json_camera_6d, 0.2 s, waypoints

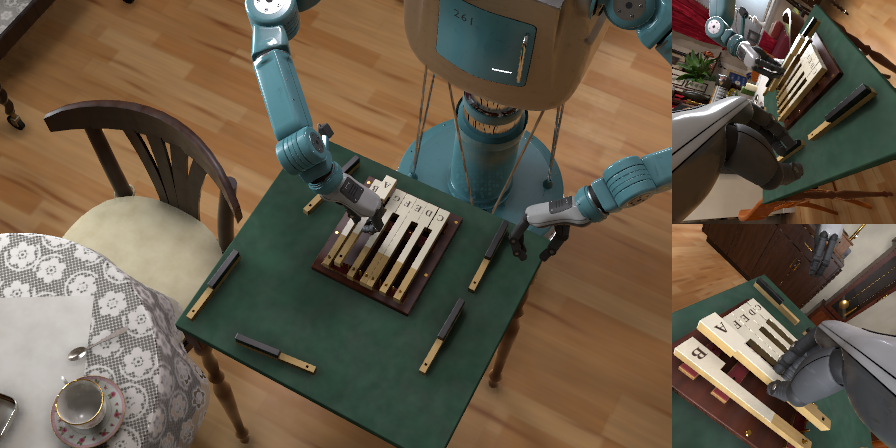R 51 -6 1758, 6 47 88, 88 38 -27, 7, tips 15 36 124, 21 58 125, 5 57 126. L 354 51 1660, -14 77 63, 98 20 -3, 22, tips 15 -28 124, 21 -66 125, 5 -65 125. Base. Camera 2406, -4 -49 -87
{"right": {"position": [0.051, -0.006, 1.758], "rotation": [0.466, -0.792, 0.395, 0.883, 0.385, -0.270], "gripper": 0.007, "thumb": [0.015, 0.036, 0.124], "index": [0.021, 0.058, 0.125], "middle": [0.005, 0.057, 0.126]}, "left": {"position": [0.354, 0.051, 1.660], "rotation": [0.150, -0.609, 0.779, 0.979, 0.202, -0.030], "gripper": 0.022, "thumb": [0.015, -0.028, 0.124], "index": [0.021, -0.066, 0.125], "middle": [0.005, -0.065, 0.125]}, "base": [0.000, 0.000, 0.000]}

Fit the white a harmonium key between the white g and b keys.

{"right": {"position": [0.051, 0.000, 1.768], "rotation": [0.462, -0.779, 0.425, 0.886, 0.386, -0.256], "gripper": 0.000, "thumb": [0.015, 0.051, 0.119], "index": [0.020, 0.051, 0.123], "middle": [0.005, 0.050, 0.122]}, "left": {"position": [0.353, 0.051, 1.660], "rotation": [0.157, -0.612, 0.775, 0.977, 0.209, -0.033], "gripper": 0.022, "thumb": [0.015, -0.028, 0.124], "index": [0.021, -0.066, 0.125], "middle": [0.005, -0.065, 0.125]}, "base": [0.001, 0.000, 0.000]}
